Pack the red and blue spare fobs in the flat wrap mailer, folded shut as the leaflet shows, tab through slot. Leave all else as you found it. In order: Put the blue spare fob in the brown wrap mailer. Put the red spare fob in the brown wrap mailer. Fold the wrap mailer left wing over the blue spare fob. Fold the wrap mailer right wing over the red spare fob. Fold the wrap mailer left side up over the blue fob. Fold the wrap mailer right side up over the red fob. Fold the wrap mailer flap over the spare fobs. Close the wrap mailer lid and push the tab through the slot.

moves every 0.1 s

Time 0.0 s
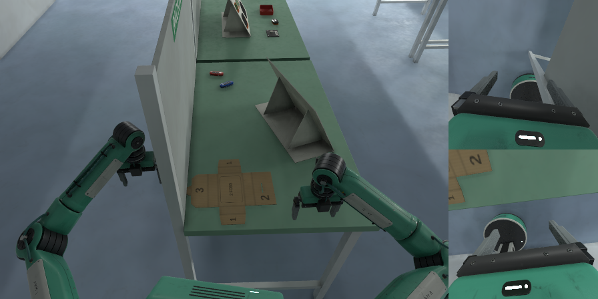C546 R564714385501600500600499509110e634698339 L425712418501600500600499509110e371696352

R500499499 L499499499
R499499499500507500500e501493499 L497499486e488495493
R499499499500519500500e505482497 L494499465e472486480
R499498498500527500500e507476494 L491498450e461479470
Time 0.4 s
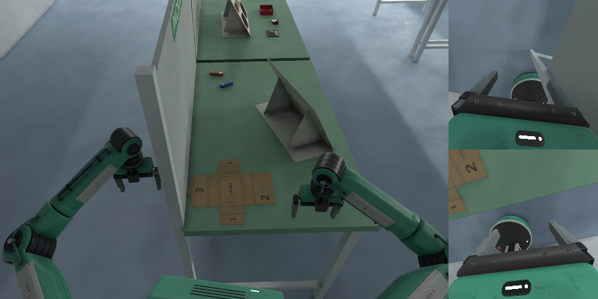C546 R564714385501600499600499491110e635694338 L423712409500600501600500509110e365693348

R499498498501530500500e505475495 L490498446e462474467
R500499499501530500500e505482495 L490498445e463471465
R500499500500530501500 L491499446e467470462
R500499500500529501500 L491499446e471479463
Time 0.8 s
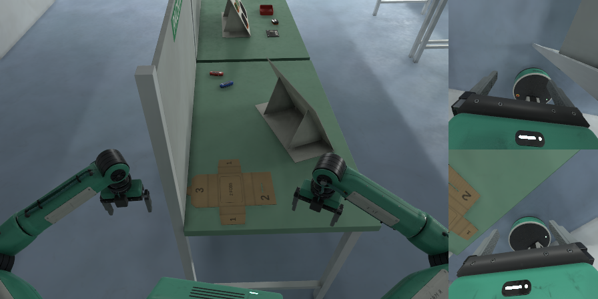C546 R564714385500600500586500449110e637687336 L420712386500600501600500509110e349682333

R500499499500529500500 L491499446e475491465
R500499499500522500500 L493500459e483499475
L497499481e494500490
hold
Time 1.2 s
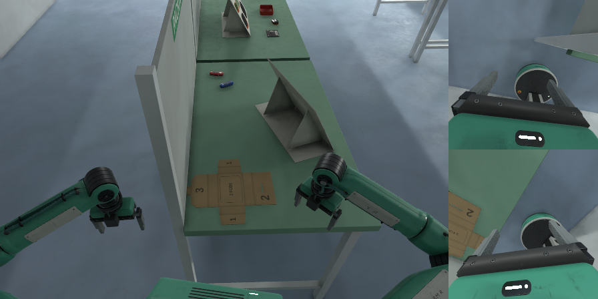C546 R564714384500600500571500429110e637686335 L417713373500600501600500509110e342679323

R500500500500500500500
hold
hold
hold
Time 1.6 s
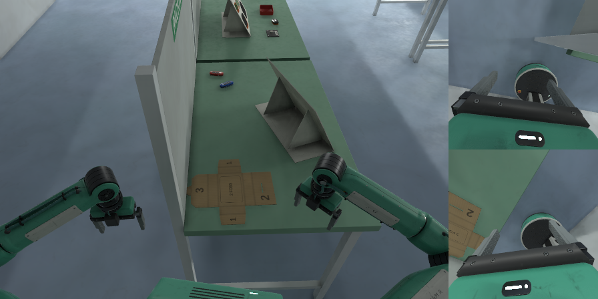C546 R564714385500600500571500429110e637687336 L418712373500600500600500509110e342679323

R500499499 L500499498
R500498498 L499499498
L499499498
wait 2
L500499499
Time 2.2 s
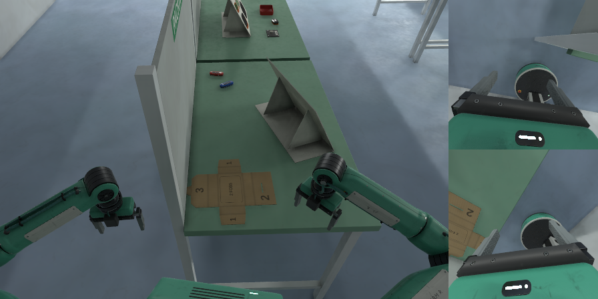C546 R564713384500600500571500429110e637686336 L417712373500600500600500509110e342679322

R500498499e499496501 L500497499e500499501
R500493499e500492500 L500493499e500494501
R500487498e501487499 L500487499e500486500
R500481498e499483501 L500481498e500483500
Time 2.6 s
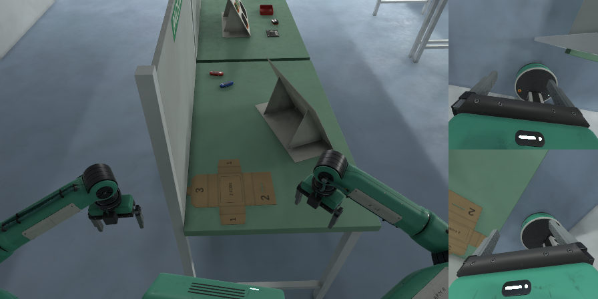C546 R564710384500600500571500429110e637683335 L417709373500600500600500509110e342676322

R500475499e498482503 L500475499e501481502
R499473500e498479503 L500473500e501478502
R500476499e499477502 L500476499e500477501
R500478499e500478501 L500478498e500478501
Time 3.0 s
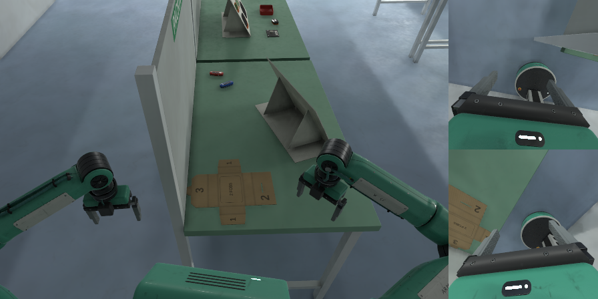C546 R564699384500600500571500429110e637674336 L417698373501600500600499509110e342667322

R500477499e499478501 L500477499e500479501
R500477499e499478501 L500477499e500478501
R500476499e499477501 L500476499e500477501
R500476499e499477501 L500476499e500477501
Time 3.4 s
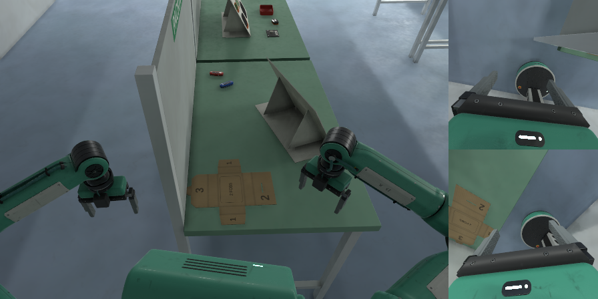C546 R564689384500600500571500429110e637664336 L417688373500600500600500509110e342657322

R500476499e499477501 L500476499e500477501
R500475499e499477501 L500476499e500477501
R500476499e499477501 L500477499e500477501
R499477498e499477501 L499477499e500478500
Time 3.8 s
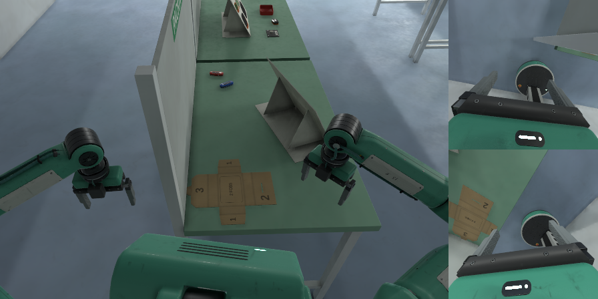C546 R564679384500600500571500429110e637654336 L417678373500600500600500509110e342647323

R499479498e499480501 L499478499e500480500
R500481499e499483501 L500481499e500483501
R500486499e500483500 L500486499e499483500
R500492499e500488500 L500492499
